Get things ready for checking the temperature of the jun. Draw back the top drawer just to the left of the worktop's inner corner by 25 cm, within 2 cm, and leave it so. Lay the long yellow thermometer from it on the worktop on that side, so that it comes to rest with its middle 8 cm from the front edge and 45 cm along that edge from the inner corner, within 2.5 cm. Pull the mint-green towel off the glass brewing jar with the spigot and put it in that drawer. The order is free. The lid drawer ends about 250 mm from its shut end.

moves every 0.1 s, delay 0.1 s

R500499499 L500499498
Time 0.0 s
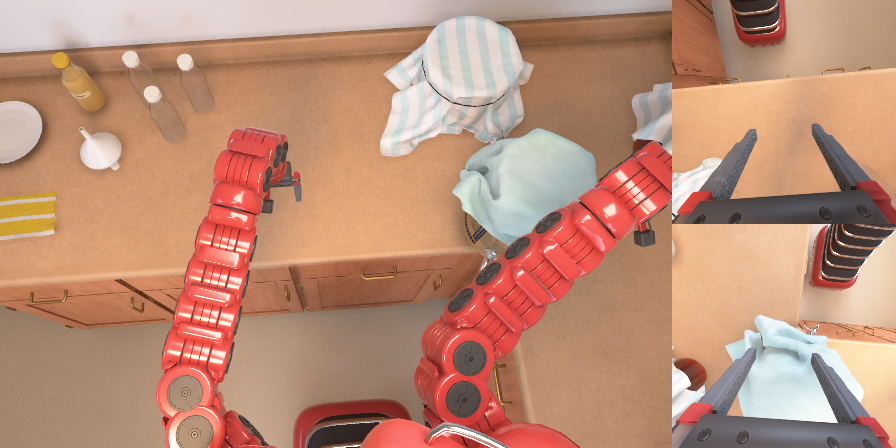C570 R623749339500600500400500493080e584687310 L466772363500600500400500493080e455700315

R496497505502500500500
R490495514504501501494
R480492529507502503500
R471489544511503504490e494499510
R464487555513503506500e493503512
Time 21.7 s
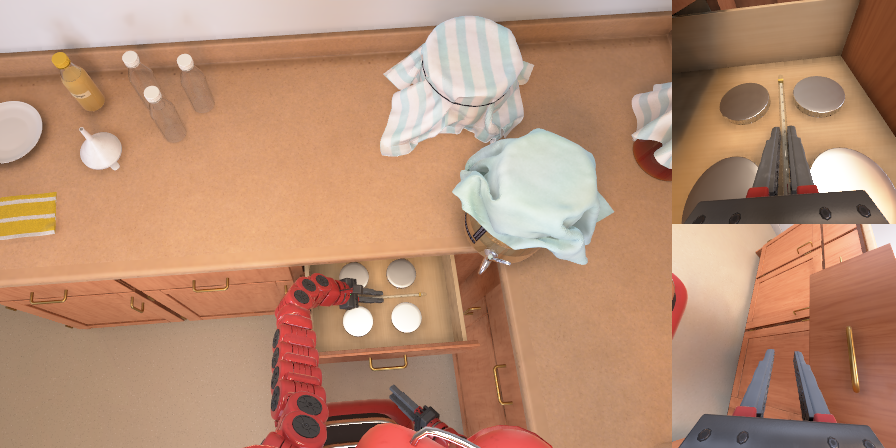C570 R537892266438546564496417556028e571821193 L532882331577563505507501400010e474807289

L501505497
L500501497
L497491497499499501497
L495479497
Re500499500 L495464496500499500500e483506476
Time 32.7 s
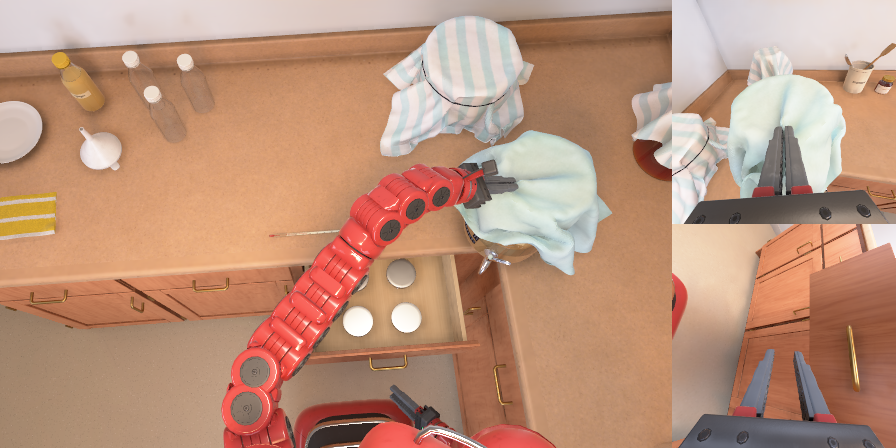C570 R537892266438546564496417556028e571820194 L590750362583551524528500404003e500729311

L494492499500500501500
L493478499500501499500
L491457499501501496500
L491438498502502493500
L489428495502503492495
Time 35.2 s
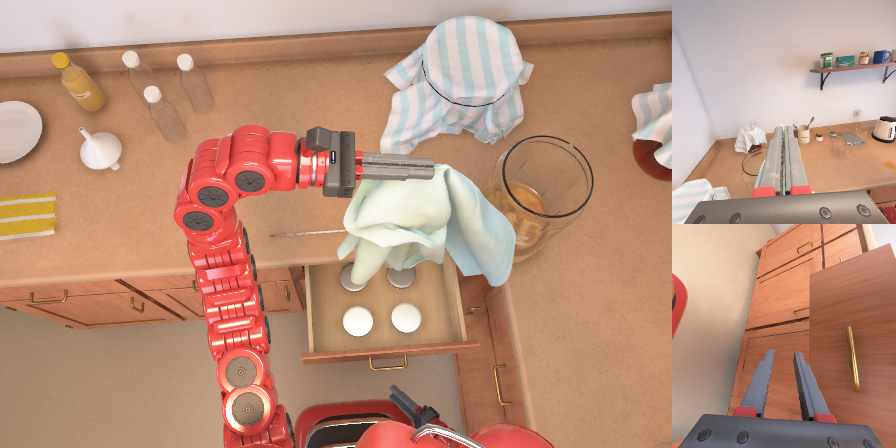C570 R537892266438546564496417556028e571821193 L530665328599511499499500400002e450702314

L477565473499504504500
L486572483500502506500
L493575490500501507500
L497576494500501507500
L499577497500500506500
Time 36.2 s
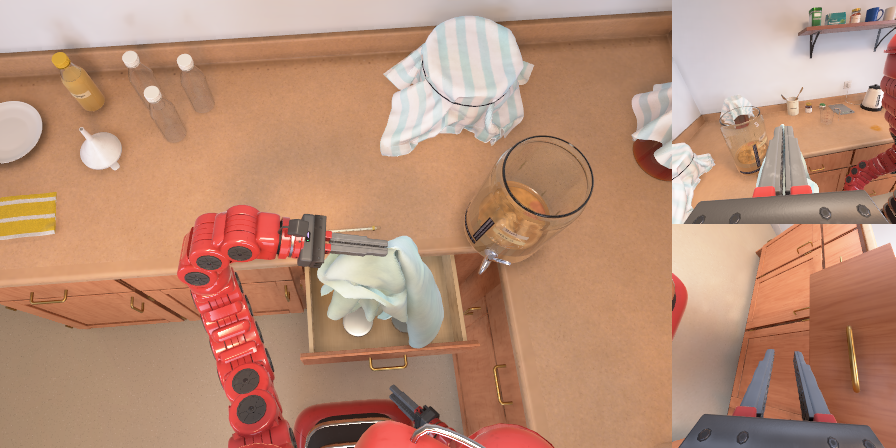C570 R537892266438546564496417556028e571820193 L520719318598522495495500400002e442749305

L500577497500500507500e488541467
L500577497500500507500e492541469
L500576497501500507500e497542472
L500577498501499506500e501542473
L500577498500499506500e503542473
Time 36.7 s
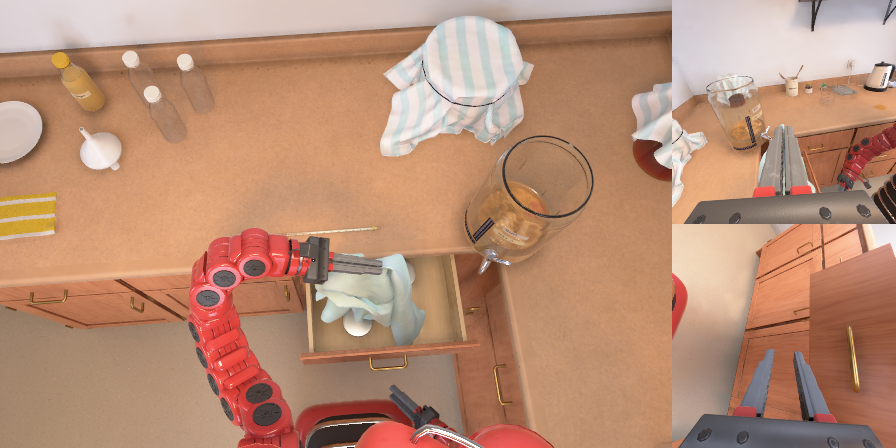C570 R537892266438546564496417556028e571821193 L520750317595530496496500400002e438767293

L500576499500499506500
L499577499500498507500
L500576499500498508500
L500577499500497508500
L501577499500496509500
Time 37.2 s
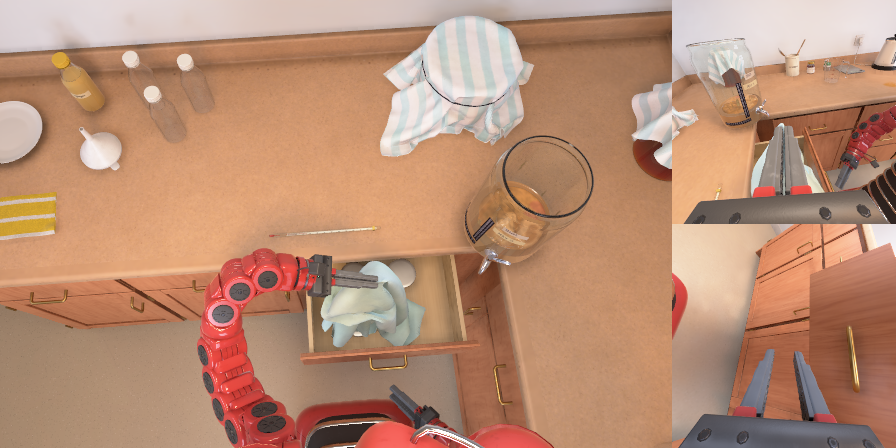C570 R537892266438546564496417556028e571821193 L520781317593537498498500400002e439783282

L501578499500495509500
L501577499500495509500
L500577500500495508500
L500576500500496508500
L500577500500496509500
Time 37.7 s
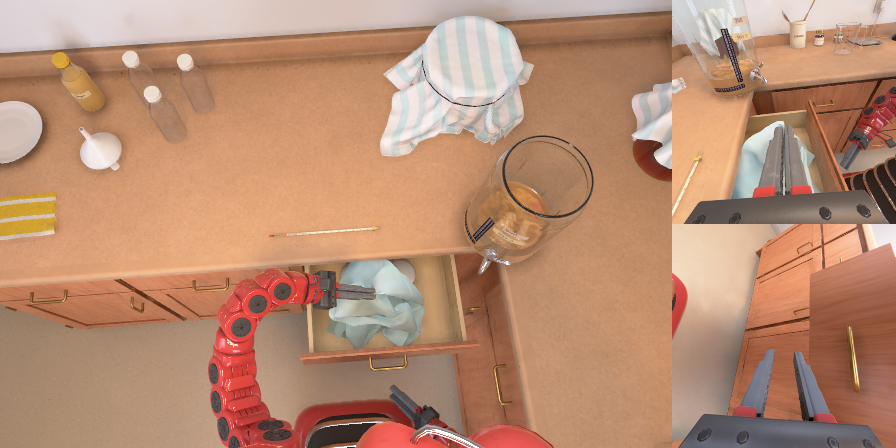C570 R537892266438546564496417556028e571821193 L521814318588547503504499400002e444797271

L501577500500495509500
L501576500500495509500
L501572499500496508500
L500567499500496508500
L500561500500497508500
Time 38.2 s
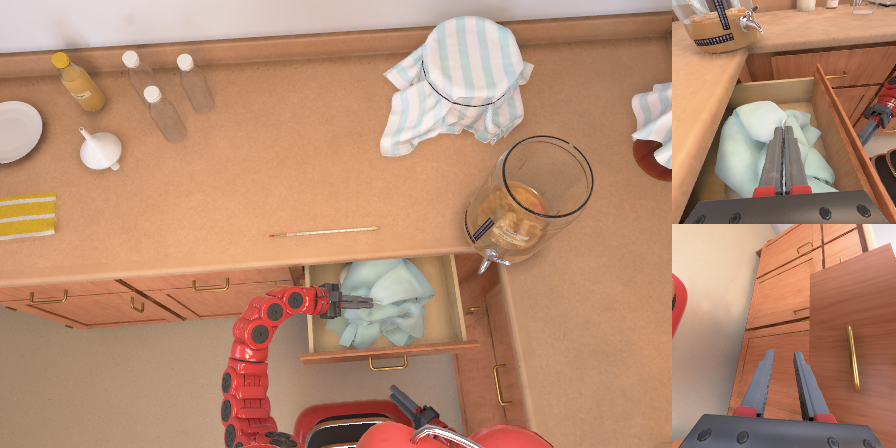C570 R537892266438546564496417556028e571821193 L521841318583556506508499400002e449805266

L501556499500498508500
L501554499500499507500
L501551499500500507500
L501546498500500506500
L500538499500500506500
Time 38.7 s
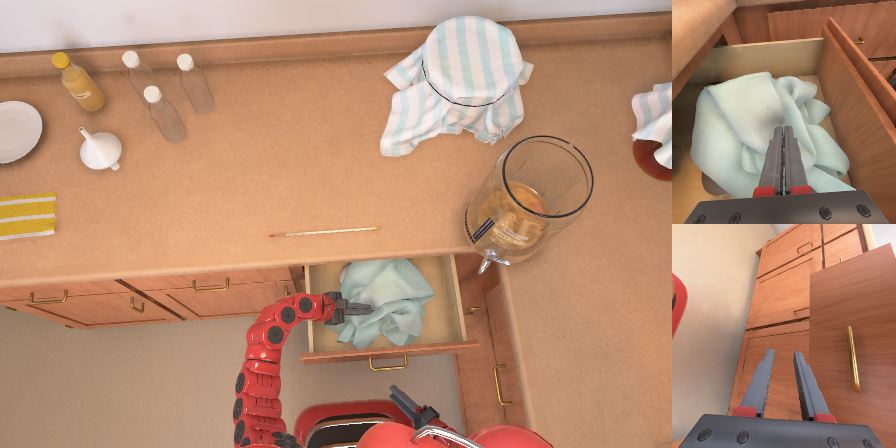C570 R537892266438546564496417556028e571821193 L522865318578563508510499401002e455811266

L500525499
L500513499
hold
hold
hold
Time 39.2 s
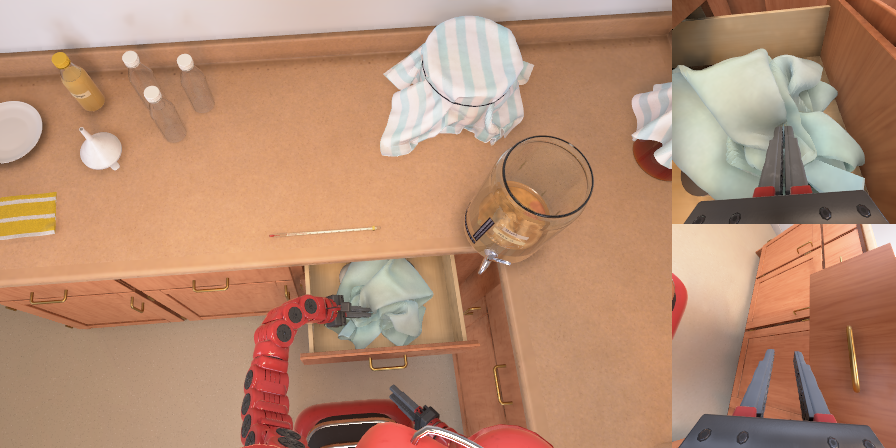C570 R537892266438546564496417556028e571821193 L522875318574566508510500401002e459814267

hold
L500500498500500500540
L500500498500500500540
L500500498500500500540
L500499499499500500537
hold
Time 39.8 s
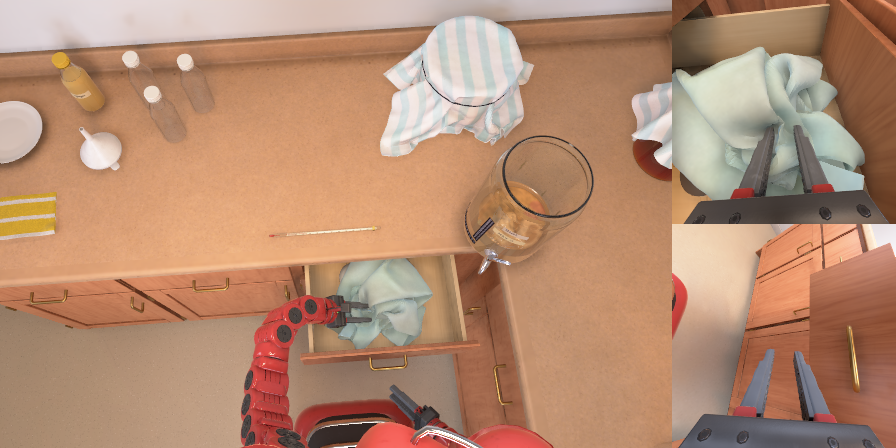C570 R537892266438546564496417556028e571821193 L522875318574567508510500401035e459814267

hold
hold
hold
L499495499
L497487499e492494498
L494474500e485489497
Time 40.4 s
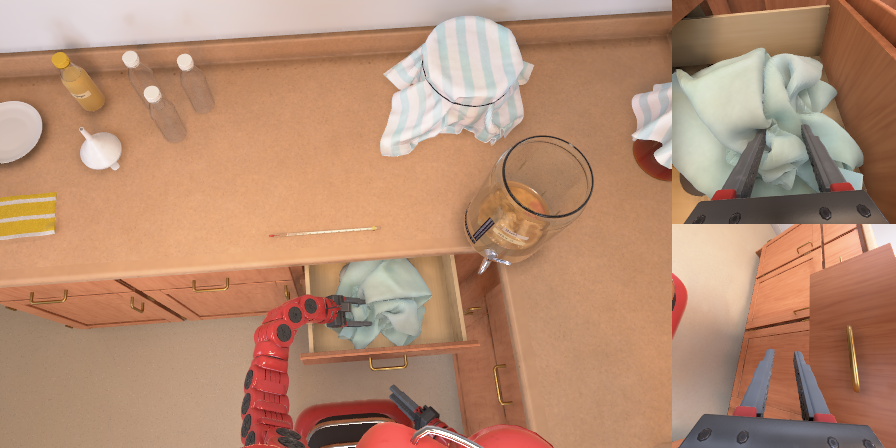C570 R537892266438546564496417556028e571821193 L521874318574567507511499401050e458813267

L491459500501500500500e479483496
L487446499501500499500e475480496
L482439499501500496500e471478495
L477436500501500494500
L472437500501500491500
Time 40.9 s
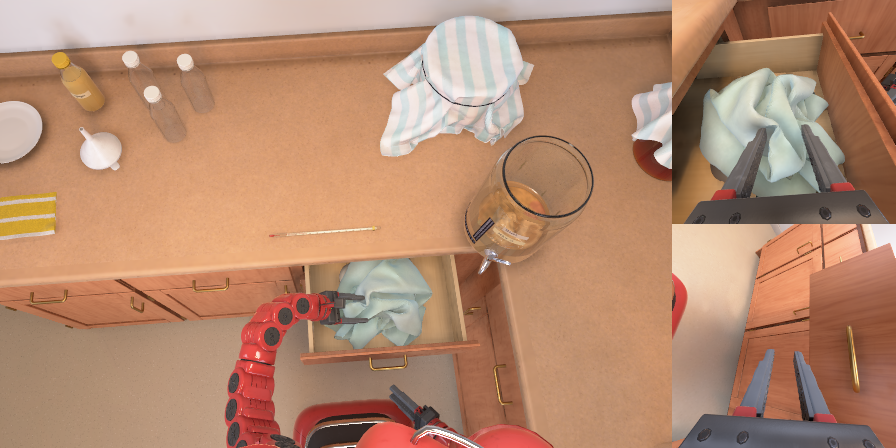C570 R537892266438546564496417556028e571821193 L517858318575566509511500401050e451808265

L470438501501501490500
L469439501501501489500
L471445501501501490500
L476456501501500492500
L483469500500501494500
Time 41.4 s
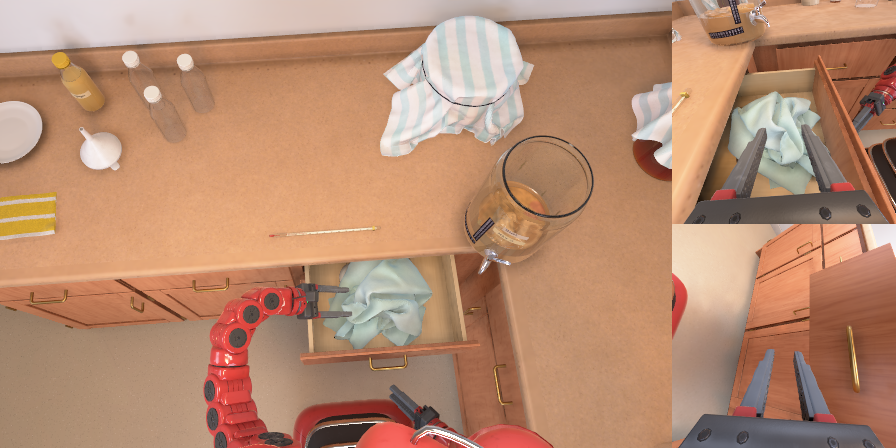C570 R537892266438546564496417556028e571821193 L506835318582556509511500401050e439801264

hold
L496491500
L499496499500500499500
hold
hold
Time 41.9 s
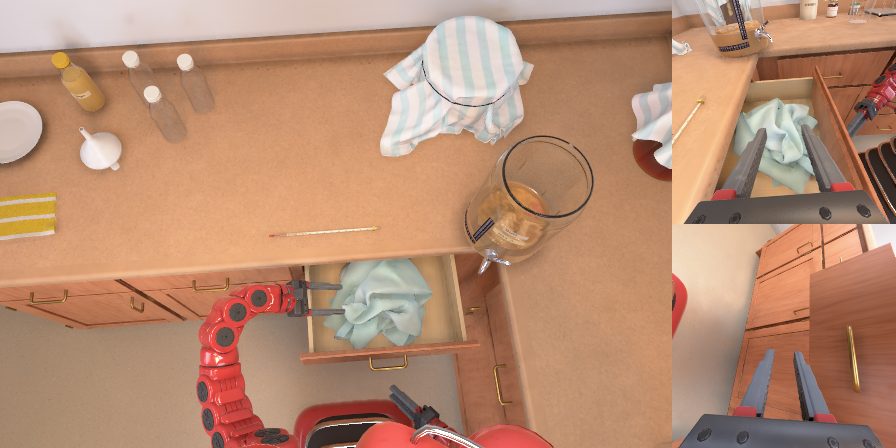C570 R537892266438546564496417556028e571821193 L502829319584553509511500401050e436799264

hold
hold
hold
hold
hold
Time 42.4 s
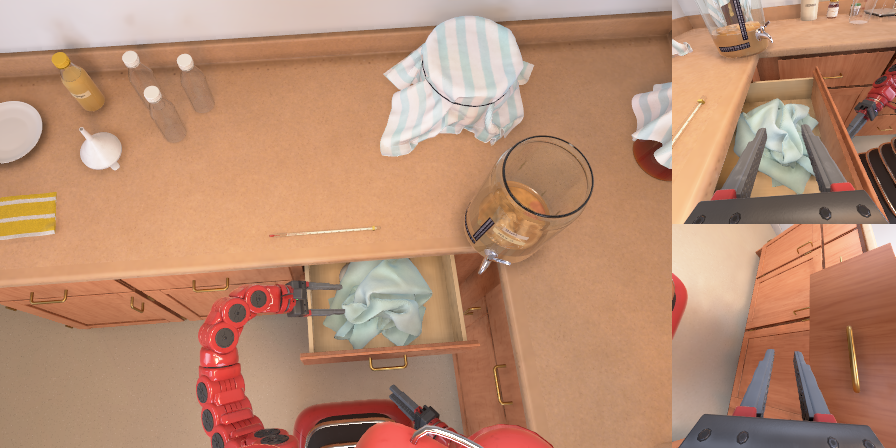C570 R537892266438546564496417556028e571821193 L502829319585553509511500401050e436799264

hold
hold
hold
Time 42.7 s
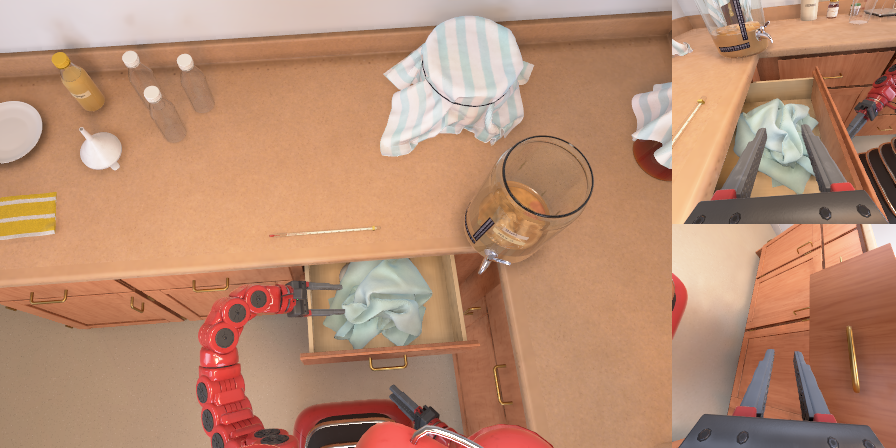C570 R537892266438546564496417556028e571821193 L502829319585553509511500401050e436799264

hold
hold
hold
hold
hold
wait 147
done
